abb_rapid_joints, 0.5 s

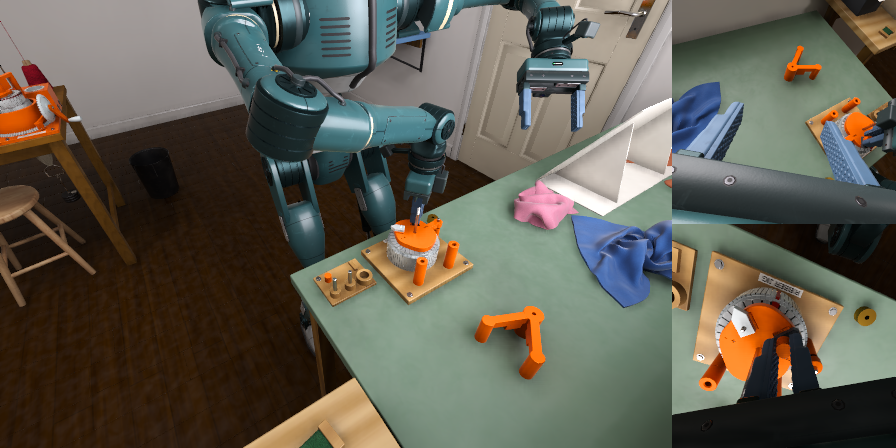R joints 81 12 -109 107 -105 73 -115, 324 10 103, -1 0 -100, -56 83 0, 13. L joints 16 89 -24 134 -102 35 8, 416 235 286, 58 -51 -64, -65 -76 1, 79. Torso joints 414. Base. Camera 716 -427 570, -65 39 -65, 53 85 -3
T_ROB_R: MoveAbsJ [80.7,12.0,-109.0,107.2,-105.0,73.3,-114.9], vmax, fine, tool0;
T_ROB_R: g_MoveTo 13.3;
T_ROB_L: MoveAbsJ [15.7,88.6,-24.3,134.5,-102.3,34.9,7.5], vmax, fine, tool0;
T_ROB_L: g_MoveTo 79.0;
Set_torso [414.4];
Set_base [0.0,0.0,0.0];

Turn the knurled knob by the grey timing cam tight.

T_ROB_R: MoveAbsJ [75.3,13.7,-103.6,107.4,-108.6,78.5,-56.7], vmax, fine, tool0;
T_ROB_R: g_MoveTo 8.3;
T_ROB_L: MoveAbsJ [15.7,88.5,-24.3,134.5,-102.4,35.0,7.6], vmax, fine, tool0;
Set_base [-0.1,-0.1,0.0];
